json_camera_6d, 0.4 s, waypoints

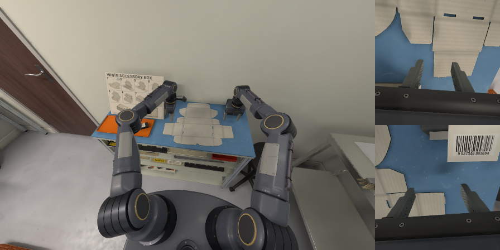R 305 -46 874, 0 63 78, 100 5 -4, 80. L -107 -52 877, -1 76 65, -7 65 -76, 48. Base. Head 8 50. Camera 703, 0 -63 -77
{"right": {"position": [0.305, -0.046, 0.874], "rotation": [0.068, -0.774, 0.630, 0.998, 0.052, -0.044], "gripper": 0.080}, "left": {"position": [-0.107, -0.052, 0.877], "rotation": [0.997, 0.059, -0.048, -0.075, 0.645, -0.760], "gripper": 0.048}, "base": [0.000, 0.000, 0.000], "head": [0.139, 0.880]}

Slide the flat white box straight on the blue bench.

{"right": {"position": [0.305, -0.016, 0.902], "rotation": [0.066, -0.774, 0.630, 0.998, 0.050, -0.044], "gripper": 0.080}, "left": {"position": [-0.107, -0.023, 0.905], "rotation": [0.998, 0.055, -0.034, -0.062, 0.657, -0.751], "gripper": 0.030}, "base": [0.000, 0.000, 0.000], "head": [0.139, 0.880]}
